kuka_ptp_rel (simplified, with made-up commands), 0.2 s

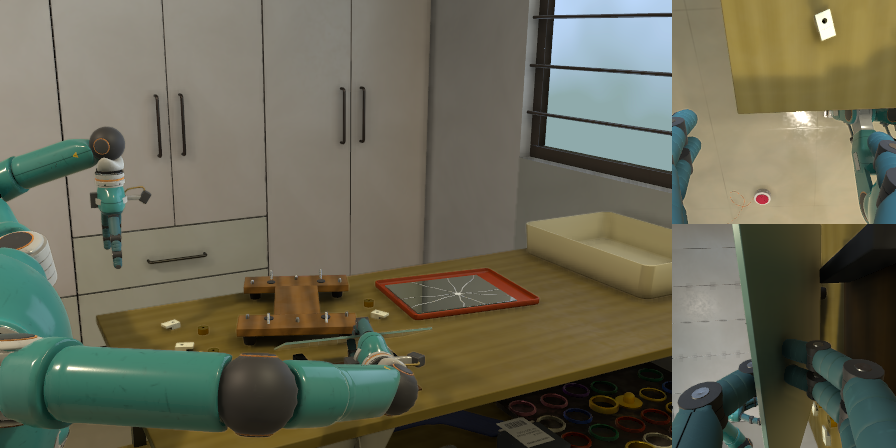R joints 113 64 -98 79 26 45 -118, 642 -37 111, 16 98 -9, 0 -9 -100, 0, tips 0 -10 146, 12 6 145, -12 6 146. L joints 127 137 -70 127 -61 109 -67, 270 450 171, -1 0 -100, 0 -100 0, 126, tips 0 75 145, 12 -74 147, -12 -74 147. Torso joints 342. Base. Camera 186 -1162 640, 33 91 -26, 94 -35 0

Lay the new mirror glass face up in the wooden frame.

R: PTP_REL {A1 4.04, A2 1.75, A3 -1.18, A4 1.22, A5 -0.61, A6 -0.28, A7 3.51}
L: PTP_REL {A1 0.04, A2 -0.05, A3 0.15, A4 -0.13, A5 0.07, A6 0.14, A7 0.00}
SET_torso({t1 -0.9})
